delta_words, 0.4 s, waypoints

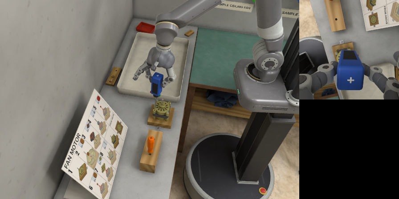R 66 928 959, -7 100 -4, -89 -5 45, 35, tips 0 -30 175, 30 95 176, 0 28 178, -30 94 177. Camera 1255, 2 74 67, 100 -3 0

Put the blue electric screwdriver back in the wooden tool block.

R left 3 down 39 near 122 ccw 8 close 15t500528490i500500500m500455478r500500500
